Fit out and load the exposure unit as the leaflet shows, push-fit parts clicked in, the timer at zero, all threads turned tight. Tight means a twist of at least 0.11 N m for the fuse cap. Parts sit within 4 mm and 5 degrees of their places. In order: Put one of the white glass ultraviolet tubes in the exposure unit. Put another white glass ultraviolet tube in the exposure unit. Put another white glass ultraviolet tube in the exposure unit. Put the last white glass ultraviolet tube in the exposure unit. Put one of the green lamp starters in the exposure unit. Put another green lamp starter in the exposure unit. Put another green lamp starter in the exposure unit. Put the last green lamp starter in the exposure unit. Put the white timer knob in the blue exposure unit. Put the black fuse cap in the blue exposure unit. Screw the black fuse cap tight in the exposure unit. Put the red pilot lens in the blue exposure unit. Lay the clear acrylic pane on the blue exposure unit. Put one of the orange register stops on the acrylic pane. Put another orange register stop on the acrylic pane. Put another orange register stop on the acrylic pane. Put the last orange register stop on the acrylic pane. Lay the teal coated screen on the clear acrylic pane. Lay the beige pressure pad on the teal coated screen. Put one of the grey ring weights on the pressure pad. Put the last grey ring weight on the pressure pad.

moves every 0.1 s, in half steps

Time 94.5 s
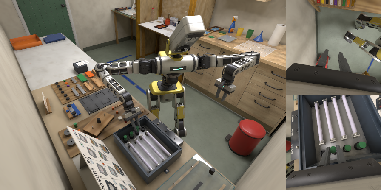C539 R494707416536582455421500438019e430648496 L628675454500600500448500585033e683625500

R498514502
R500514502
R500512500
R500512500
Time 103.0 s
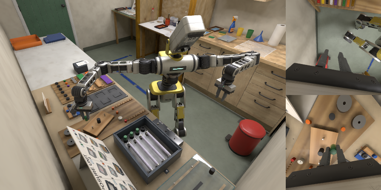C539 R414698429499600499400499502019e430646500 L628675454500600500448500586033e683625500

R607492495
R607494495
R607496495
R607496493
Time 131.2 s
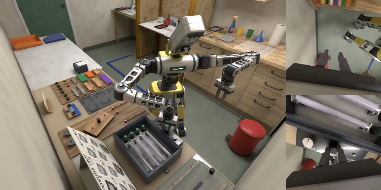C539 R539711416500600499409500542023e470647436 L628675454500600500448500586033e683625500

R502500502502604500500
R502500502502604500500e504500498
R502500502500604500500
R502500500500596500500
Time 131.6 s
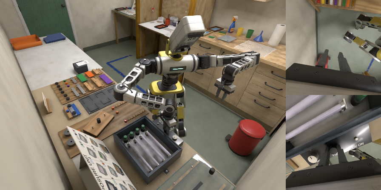C539 R539711417500600499466500594023e470648436 L628675454500600500448500586033e683625500

R502500500502560498500
hold
R502500500500502500500
hold
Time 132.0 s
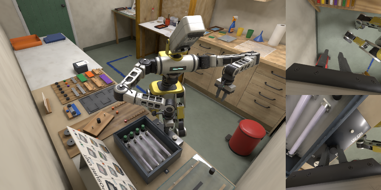C539 R539711417500600500492500600023e470649436 L628675454500600500448500585033e683625500

hold
R502500500500500500511
hold
R502500500
hold
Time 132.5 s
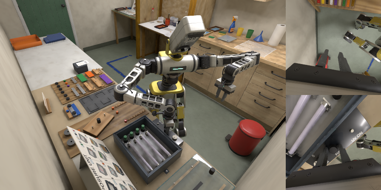C539 R540711417500600500492500600034e470649436 L628675454500600500448500585033e683625500

R500500500500492500500
R500500500500456500500
R500500500500416500500
R500500500500398500500e498490500
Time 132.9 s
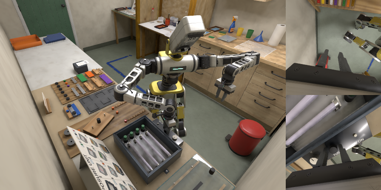C539 R540711417500600500460500592034e470649436 L628675454500600500448500585033e683625500

R500500500500396500500
R500500500500396500500
R500500500500396500500
R500500500500396500500
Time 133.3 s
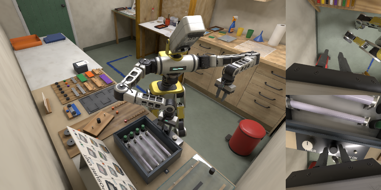C539 R540711417500600500407500536034e471647436 L628675454500600500448500586033e683625500

R500500500500396500500
R500500500500396500500e498490500
R500500500500396500500
R500500500500396500500
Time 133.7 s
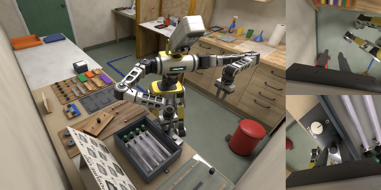C539 R540711417500600500409500459034e471646436 L628675454500600500448500585033e683625500

R500500500500396500500
R500500500500396500500
R500500500500396500500
R500500500500396500500
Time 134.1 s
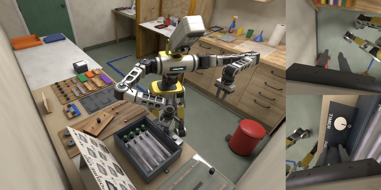C539 R540711417500600500465500406034e471646436 L628675454500600500448500585033e683625500

R500500500500396500500e498490500
R500500500500396500500
R500500500500396500500
R500500500500396500500
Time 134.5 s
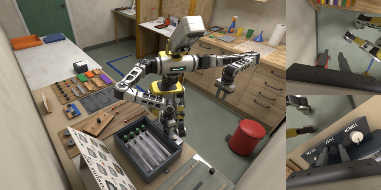C539 R540711417500600500542500409034e471645436 L628675454500600500448500585033e683625500

R500500500500396500500
R500500500500394500500
R500500498500394500500
R500500498500396500500e502490498
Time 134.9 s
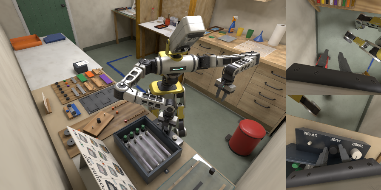C539 R540711417500600500594500467034e471645436 L628675454500600500448500586033e683625500

R500500500500396500500
R500500502500396500500
R500500500500404500500
R500500500500440500500
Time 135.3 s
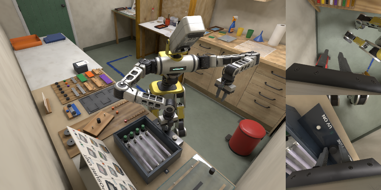C539 R540711417500600500591500542034e471644436 L628675454500600500448500586033e683625500

R500500500
hold
R500500500500500500466
hold
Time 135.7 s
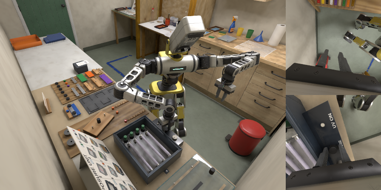C539 R540711417500600500587500550033e471644436 L628675454500600500448500586033e683625500

hold
R500500500
R500500500500508500500
R500500500500544500500
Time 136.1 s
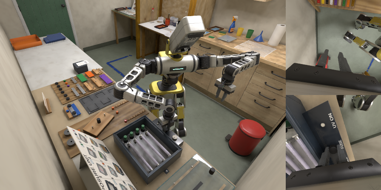C539 R539711417500600500588500548024e471644436 L628675454500600500448500585033e683625500

R500500500500582500500
R500500500500600500500
R500500500500604500500e504496498
R500500500500606500500
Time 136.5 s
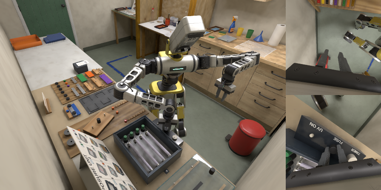C539 R539711417500600500600500491024e471644436 L628675454500600500448500585033e683625500

R502500500500606500500
R502500500500604500500
R502500500500604500500
R502500500500604500500
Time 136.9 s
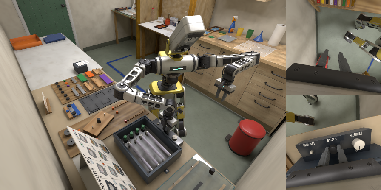C539 R539711417500600500555500416024e471645436 L628675454500600500448500586033e683625500

R502500500500604500500e498496500
R502500500500604500500
R502500500500604500500
R502500500500606498500
